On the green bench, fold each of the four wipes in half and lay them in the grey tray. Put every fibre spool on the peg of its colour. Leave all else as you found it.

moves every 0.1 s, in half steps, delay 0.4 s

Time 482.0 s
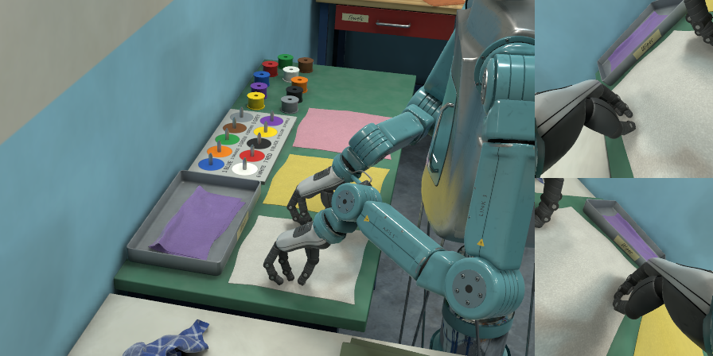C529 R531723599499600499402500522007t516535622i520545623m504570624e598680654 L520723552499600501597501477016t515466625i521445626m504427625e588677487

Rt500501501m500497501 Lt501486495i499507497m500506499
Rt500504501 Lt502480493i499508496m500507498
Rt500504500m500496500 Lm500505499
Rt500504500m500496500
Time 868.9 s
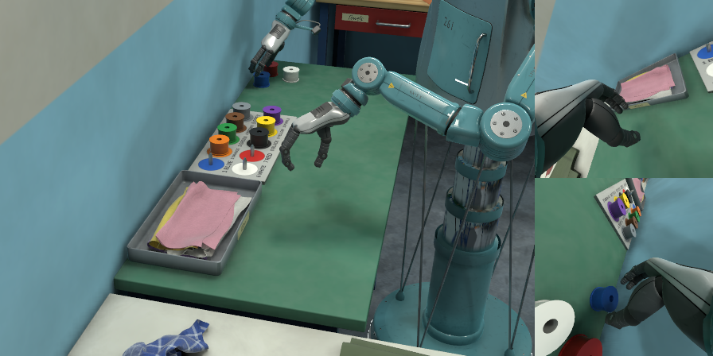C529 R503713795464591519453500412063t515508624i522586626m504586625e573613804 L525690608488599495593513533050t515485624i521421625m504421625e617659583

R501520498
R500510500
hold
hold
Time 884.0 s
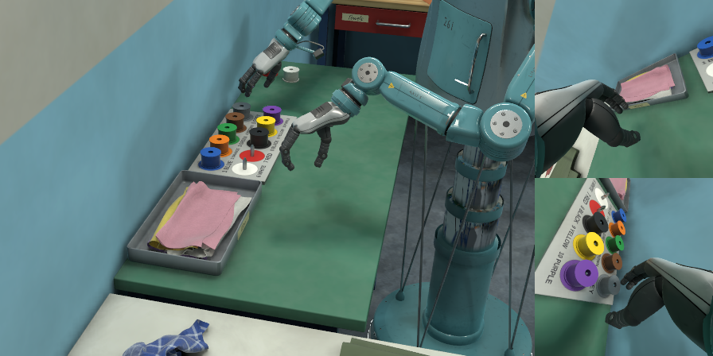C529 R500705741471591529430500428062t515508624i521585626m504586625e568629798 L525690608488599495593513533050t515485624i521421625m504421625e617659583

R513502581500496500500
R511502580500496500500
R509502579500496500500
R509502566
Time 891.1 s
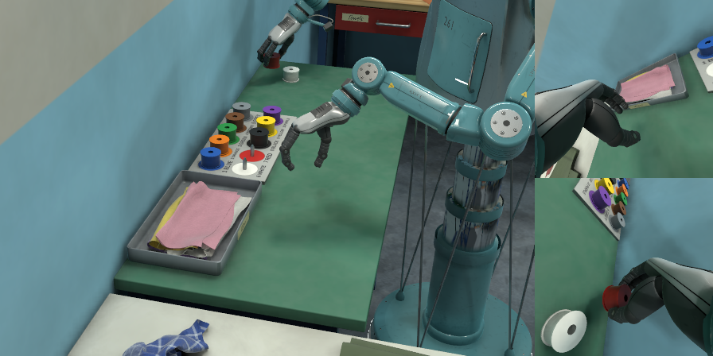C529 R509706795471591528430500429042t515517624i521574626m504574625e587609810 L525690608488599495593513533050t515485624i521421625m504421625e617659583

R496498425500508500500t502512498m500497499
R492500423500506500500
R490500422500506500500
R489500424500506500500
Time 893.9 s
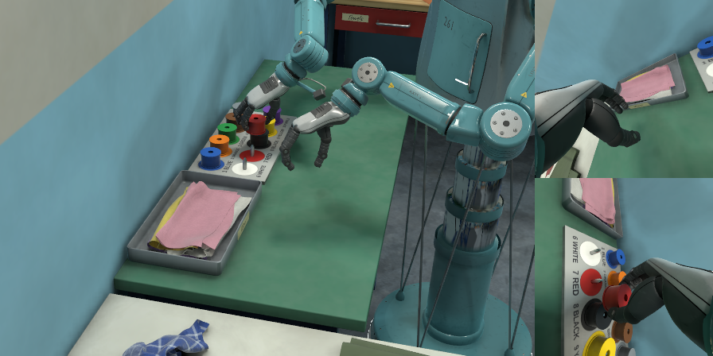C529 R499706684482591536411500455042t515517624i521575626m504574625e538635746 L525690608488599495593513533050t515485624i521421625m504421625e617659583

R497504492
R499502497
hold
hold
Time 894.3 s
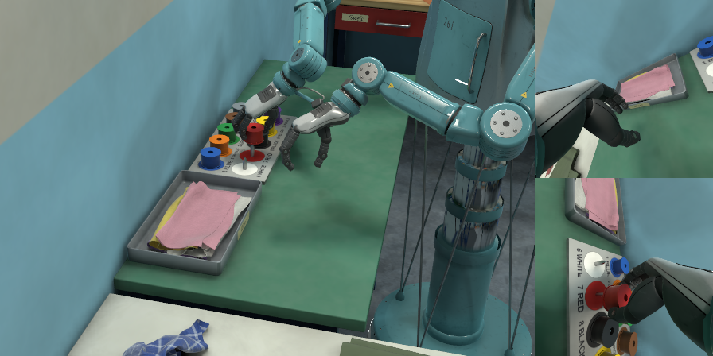C529 R498708677482591537410500456042t515517624i521575626m504574625e538638739 L525690608488599495593513533050t515485624i521421625m504421625e617659583

hold
R497504501
R496508503
R497510501
R500510500
R500512500
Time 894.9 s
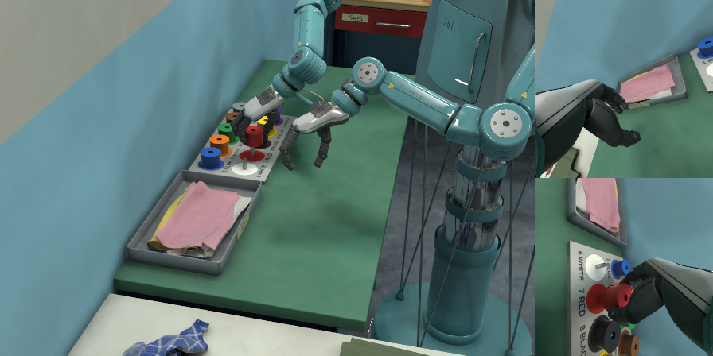C529 R498709676482591536410500456042t515517624i521575626m504574625e539638738 L525690608488599495593513533050t515485624i521421625m504421625e617659583

R500512500
R500512500
R500510500
R500512500
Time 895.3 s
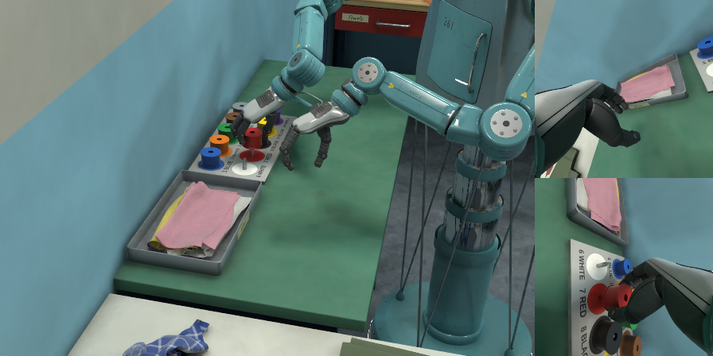C529 R497711677482591536410500456042t515517624i521575626m504574625e539639738 L525690608488599495593513533050t515485624i521421625m504421625e617659583

R500512500
R500512500
R500510500
R500510500
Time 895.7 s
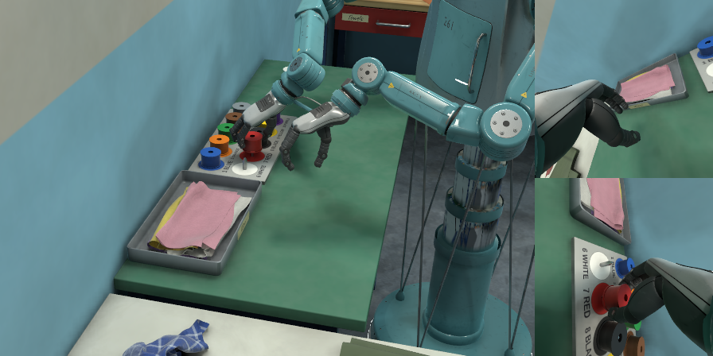C529 R497713677482591536410500456042t515517624i521575626m504574625e540641737 L525690608488599495593513533050t515485624i521421625m504421625e617659583

R500512500
R500512500
R500510500
R500506500
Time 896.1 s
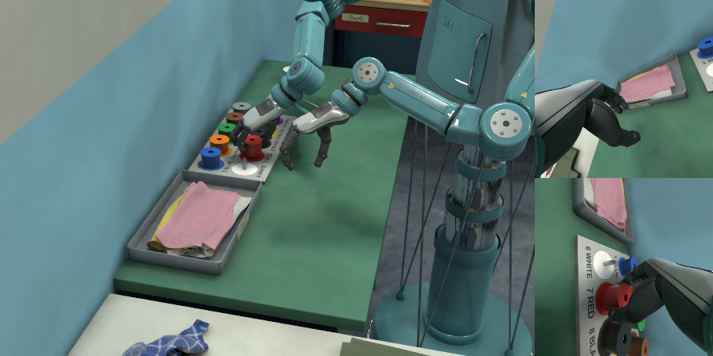C529 R497716677482591536410500456042t515517624i521575626m504574625e540642736 L525690608488599495593513533050t515485624i521421625m504421625e617659583

hold
hold
Rt501506499i499496499m500498500
Rt500501500i500499500m500499500
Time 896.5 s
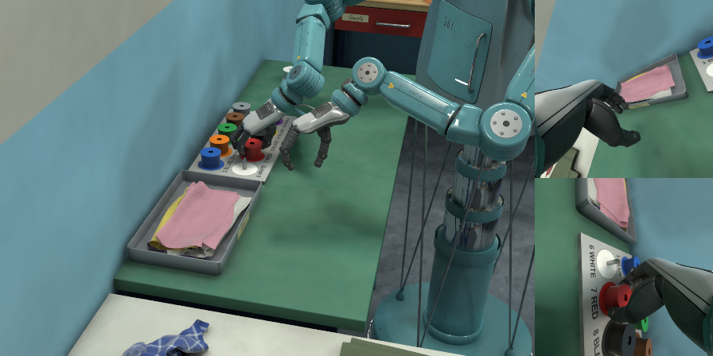C529 R497718677482591536410500456042t515517624i521575626m504574625e541643736 L525690608488599495593513533050t515485624i521421625m504421625e617659583

Rt500499500i500501500m500501500
Rt500499500i500502500m500502500
Rt500498500i500502500m500503500
Rt500498500i500503500m500503500
Rt500494500i500507500m500507500
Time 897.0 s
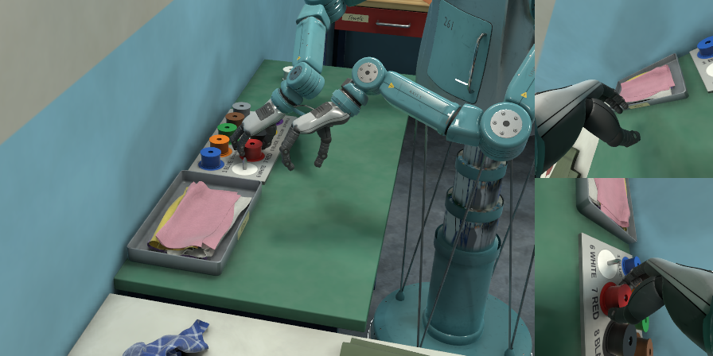C529 R497718676482591536410500456043t515516624i521575626m504574625e541643736 L525690608488599495593513533050t515485624i521421625m504421625e617659583

Rt500496500i500506500
hold
hold
hold
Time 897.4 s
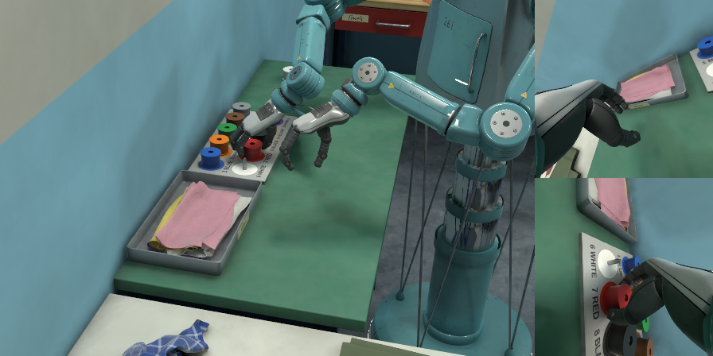C529 R497719677482591536410500456049t515514624i521578626m504578625e541643736 L525690608488599495593513533050t515485624i521421625m504421625e617659583

hold
R500492500e494490499
R500482500
R498472499
R500466500
R502460501
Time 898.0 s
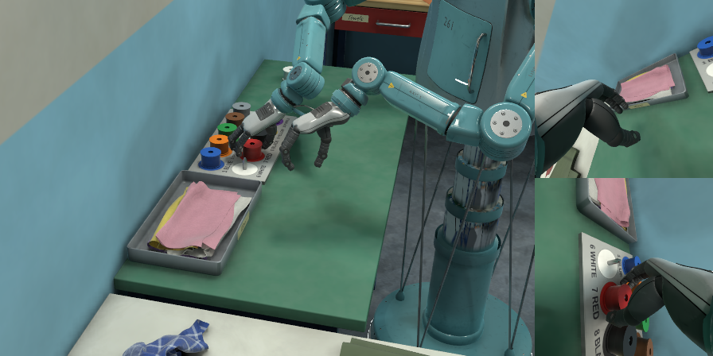C529 R497719677482591536410500456058t515511624i521583626m504583625e541643736 L525690608488599495593513533050t515485624i521421625m504421625e617659583

R501458507t500499500i500501500m500501500
R504466524
R508478544
R511490561
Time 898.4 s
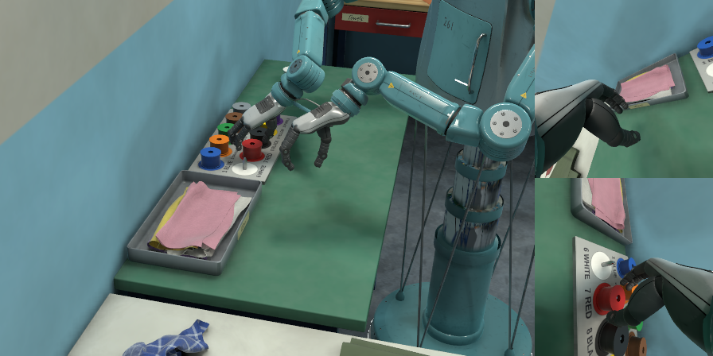C529 R497713677482591536410500456058t515511624i521583626m504583625e539640737 L525690608488599495593513533050t515485624i521421625m504421625e617659583

R514496573m500501500e505484569
R518500579e510482573
R518500579t500499500i500501500
R518502579
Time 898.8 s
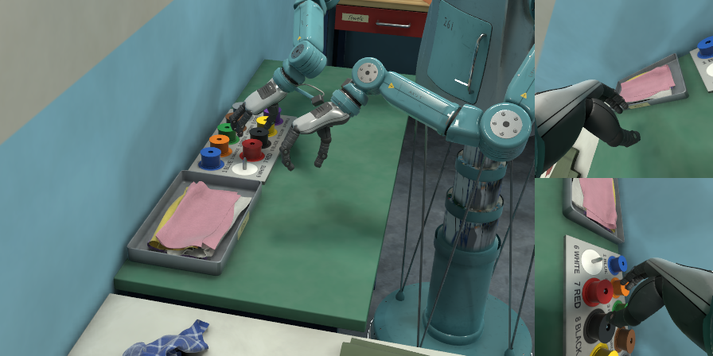C529 R498706681482591536410500456059t515510624i521584626m504584625e538637744 L525690608488599495593513533050t515485624i521421625m504421625e617659583

R516500578
R516498578
R518500579t501499500m500501500
R518500579
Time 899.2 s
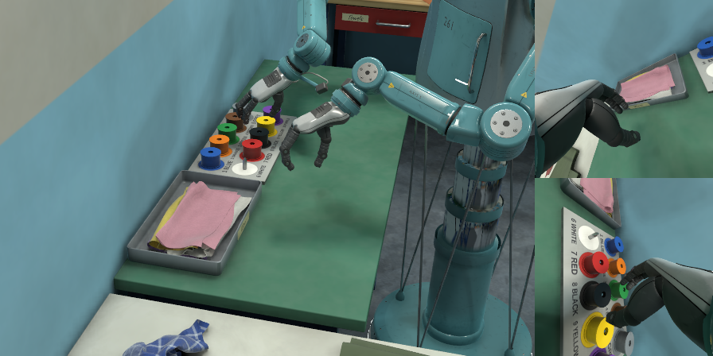C529 R502706698482591536410500456060t515510624i521584626m504585625e540634759 L525690608488599495593513533050t515485624i521421625m504421625e617659583

R517500581t500499500i500501500
R515500580
R518500579t500499500
R518498579
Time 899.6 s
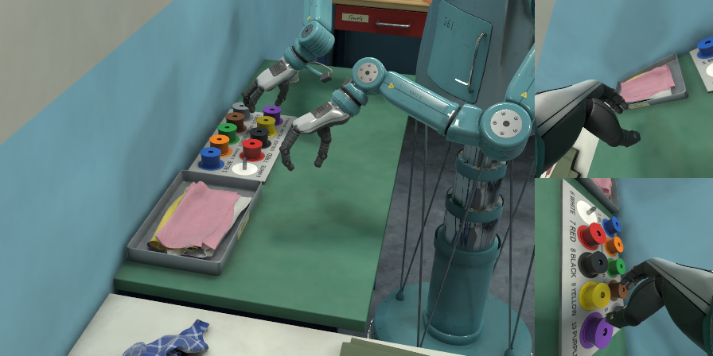C529 R505705714482591536410500456061t515509624i521585626m504585625e546631774 L525690608488599495593513533050t515485624i521421625m504421625e617659583

R518500579
R515502580
R518502579m500501500
R518502579
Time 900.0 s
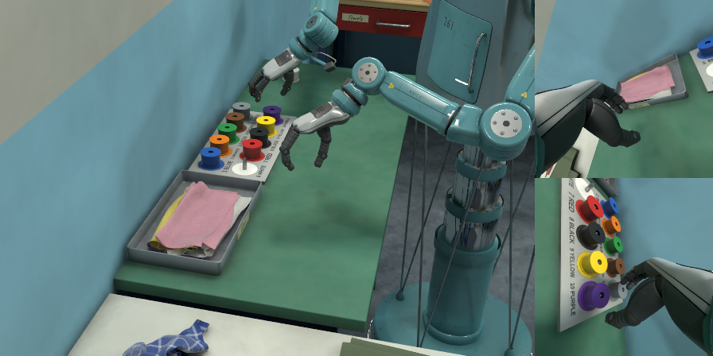C529 R509705731482591536410500456062t515508624i521586626m504585625e555626788 L525690608488599495593513533050t515485624i521421625m504421625e617659583

R518502579
R518504579
R518502579i500501500
R518502579
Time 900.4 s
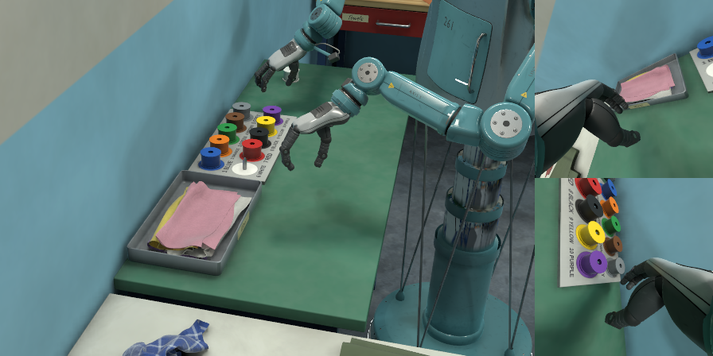C529 R513705748482591536410500456063t515508624i521586626m504586625e566620799 L525690608488599495593513533050t515485624i521421625m504421625e617659583

R518502579e548474520 Le501500498
R518504579e545476517
R516502578t500499500e543478516
R518504579
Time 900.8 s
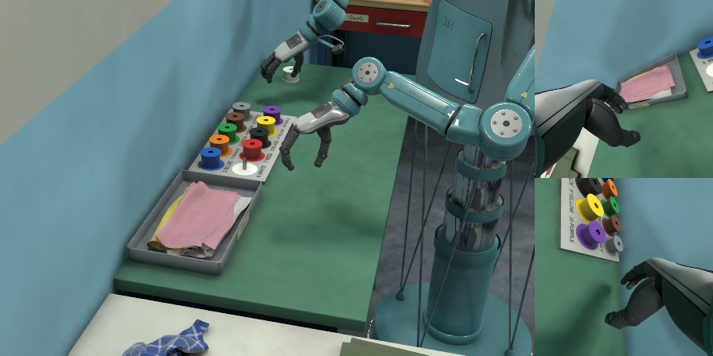C529 R516706765482591536410500456063t515508624i521586626m504586625e577614806 L525690608488599495593513533050t515485624i521421625m504421625e617659583

R518502579
R520504580
R517504577
R512512563
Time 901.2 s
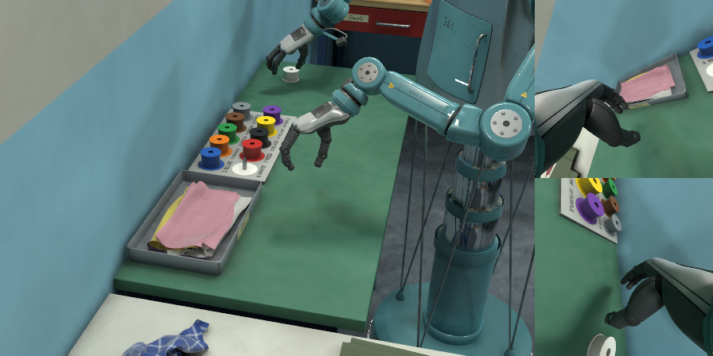C529 R520706782482591536410500456064t515508624i521586626m504586625e586608810 L525690608488599495593513533050t515485624i521421625m504421625e617659583

R507522545
R501534525
R498544510
R497542501
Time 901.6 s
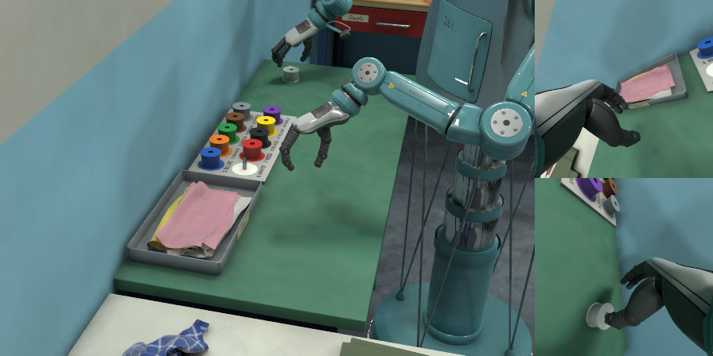C529 R524707799482591536410500456064t515507624i521586626m504586625e594605811 L525690608488599495593513533050t515485624i521421625m504421625e617659583

R498536499e468516494
R500528500e466508493
R500522500
R500512500
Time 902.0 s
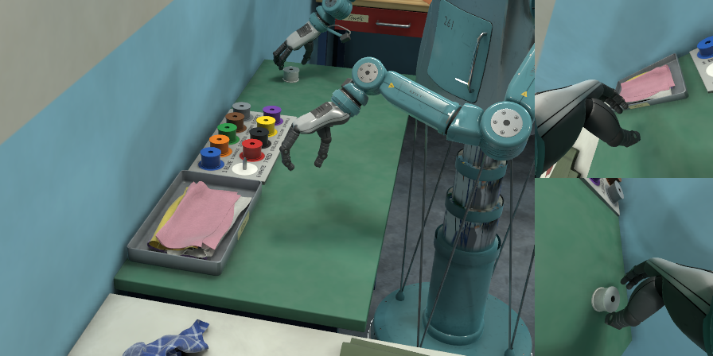C529 R525714806482592536410500456064t515507624i521586626m504586625e594610812 L525690608488599495593513533050t515485624i521421625m504421625e617659583

R500504500
hold
hold
Rt500503500i500498500m500497500
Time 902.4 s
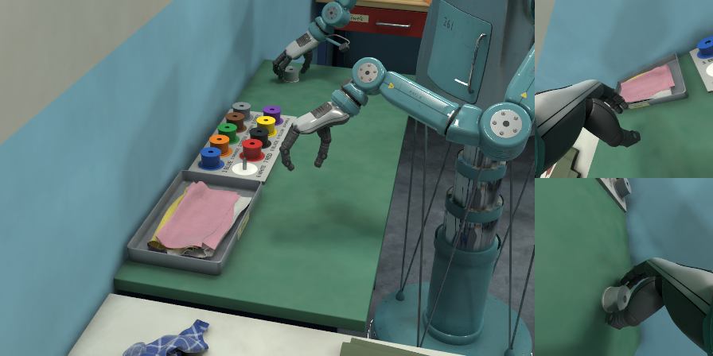C529 R525720806482591536410500456064t515507624i521586626m504586625e588613810 L525690608488599495593513533050t515485624i521421625m504421625e617659583

Rt500505500i500496500m500495500
Rt500505500
Rt500505500i500496500m500495500
Rt500504500i500495500m500495500
Rt500504500m500495500
Rt500504500i500495500m500495500
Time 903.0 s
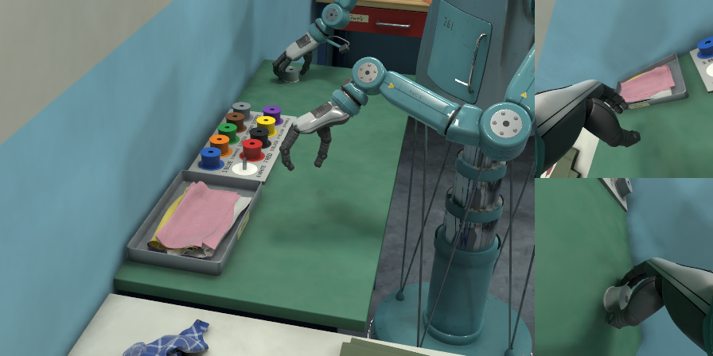C529 R525721806482591536410500456060t515509624i521585626m504584625e587613810 L525690608488599495593513533050t515485624i521421625m504421625e617659583

Rt500504500i500495500m500495500
Rt500504500i500494500m500495500
Rt500499500i500494500m501500500
Rt500503500i500498500m500499500
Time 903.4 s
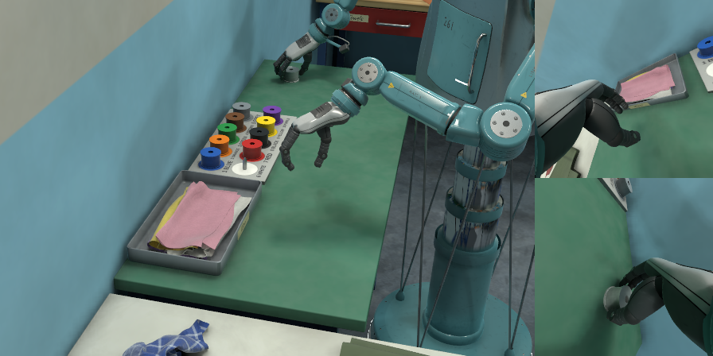C529 R525721806482591536410500456049t515515624i521579626m504577625e587613810 L525690608488599495593513533050t515485624i521421625m504421625e617659583

Rt500508499i500497499m500498499
Rt501513499i499495499m500496499
hold
Rt501512498i500493499m500495499
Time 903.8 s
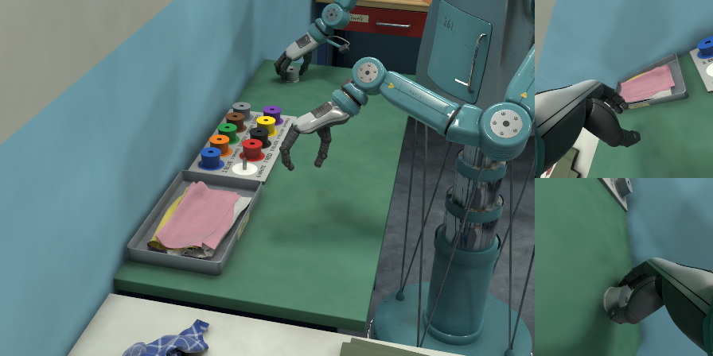C529 R525721806482591536410500456044t515515625i521574626m504574626e587613810 L525690608488599495593513533050t515485624i521421625m504421625e617659583

Ri500492498
Rt500511498
hold
hold
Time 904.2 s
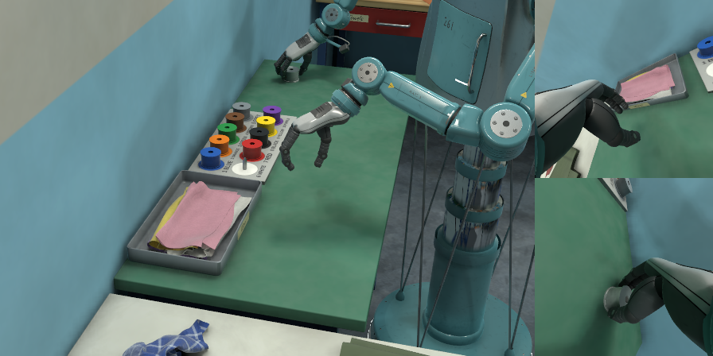C529 R525721806482591536410500456042t515517625i521574626m504574625e587613810 L525690608488599495593513533050t515485624i521421625m504421625e617659583

R500492500
R500484500
R500474500e512482503 Le500500500
R500468500
R503464499
